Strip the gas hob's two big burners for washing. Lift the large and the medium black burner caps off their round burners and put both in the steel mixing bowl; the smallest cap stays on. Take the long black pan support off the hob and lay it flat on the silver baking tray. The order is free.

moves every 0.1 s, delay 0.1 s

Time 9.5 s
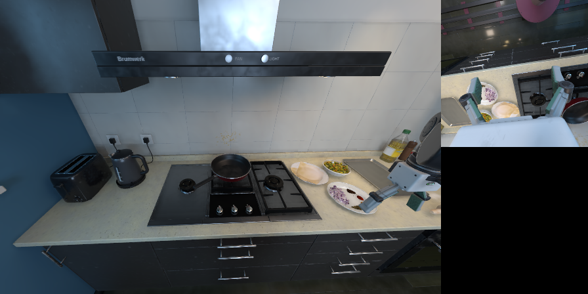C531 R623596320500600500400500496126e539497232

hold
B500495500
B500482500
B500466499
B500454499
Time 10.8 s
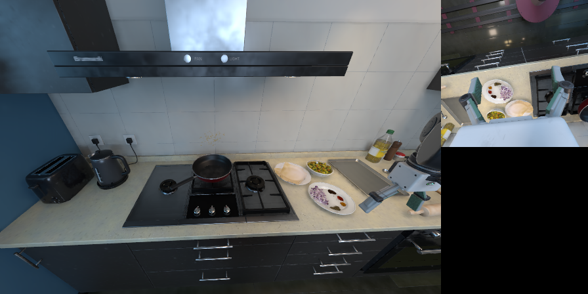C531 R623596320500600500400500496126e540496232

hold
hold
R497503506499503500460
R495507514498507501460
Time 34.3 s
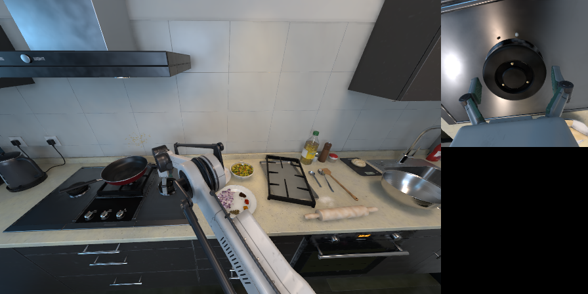C531 R416676424500600500496500600124e487571328

R500500500500500500460
R500500500500500500490
R500500500500500500490
R500499500500500500490
R500491500
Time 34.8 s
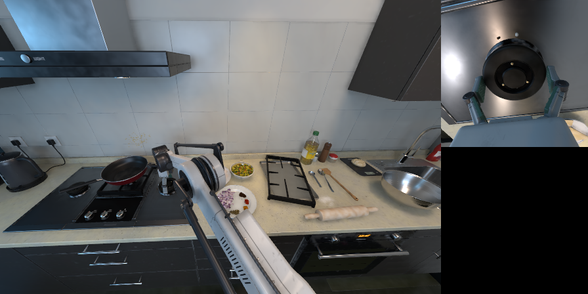C531 R416676424500600500496500600114e487571328

R500480500
R500465500
R502453499
R512445498
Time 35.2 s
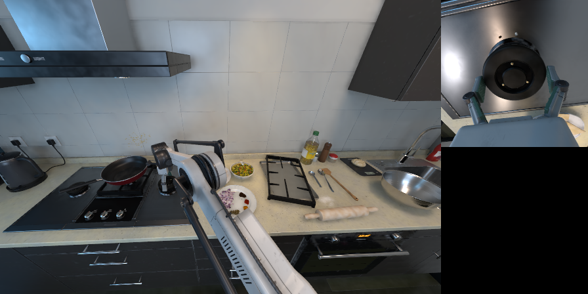C531 R416669424500600500496500600114e487569327

R525444497
R543454495
R558467494
R568478493
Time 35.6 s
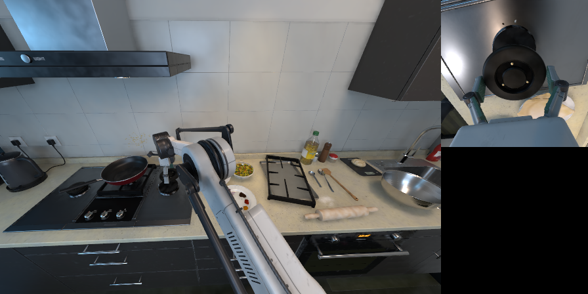C531 R424653423500600501496499600114e492556323

R572483492
R573486491
R573487491
R573489492
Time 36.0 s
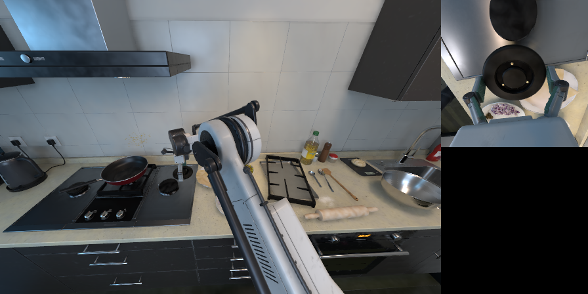C531 R447648420499600501496499600114e504540319

R574490492499500500500
R574492492499500501500
R574493492499500502500
R574494491500500502500
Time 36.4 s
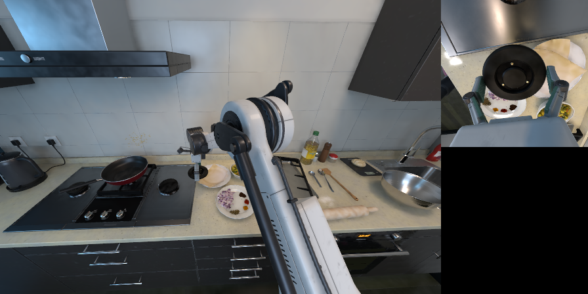C531 R470645418498600500496500600114e516530315

R574495492500500503500
R574496492500500503500
R574497492499500503500
R574498492499500503500
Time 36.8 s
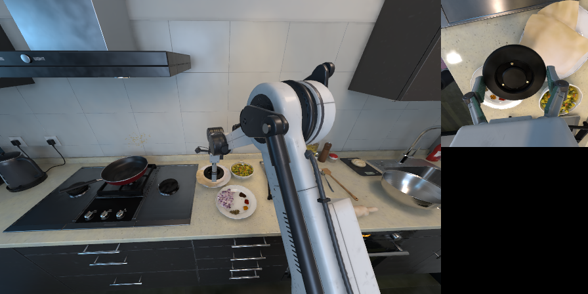C531 R493644415495600500496499600114e527522311

R574497492499500503500
R574498492500500503500
R574497492500500503500
R574498492500500503500
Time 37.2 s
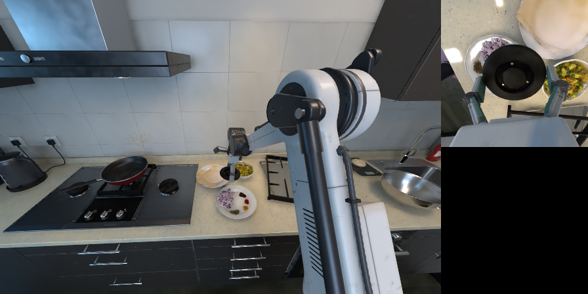C531 R517643413491600500496500600114e538518308

R574498492
R574498492500500503500
R574497492
R574497492500500503500
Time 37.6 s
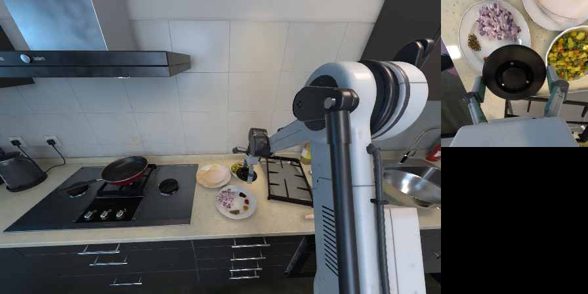C531 R540643410488599500496500600114e548515306

R574497491499500503500
R574498491499500503500
R574498492500501503500
R574498492500501503500
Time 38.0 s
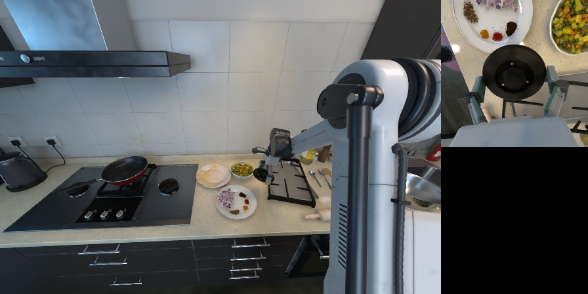C531 R564642408484599499496500600114e557515305

R574497492500500503500
R574498492500500503500
R574498492500500503500
R574498492500500503500
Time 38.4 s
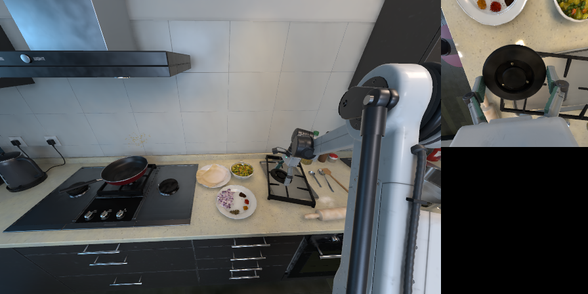C531 R587641405480598500496500600114e567516304

R574498492500500503500
R574498492499500503500
R574498492499500503500
R574497492
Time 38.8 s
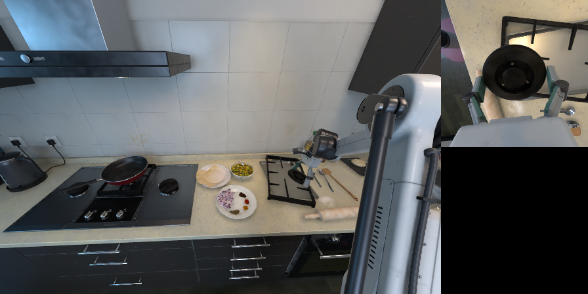C531 R611641403476597499496500600114e578519305

R575497492500500503500
R574497492500500503500
R575498492500500503500
R574498492500500503500
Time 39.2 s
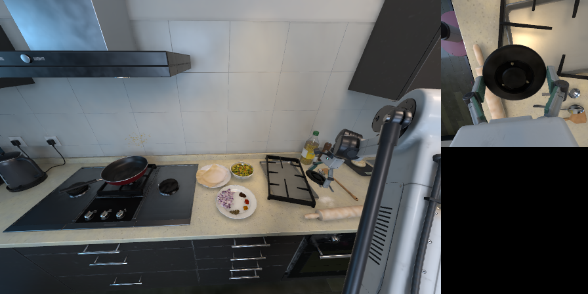C531 R634640401473596499496500600114e589525306

R574498491500500503500
R574498491500500503500
R574498491500500503500
R571498492
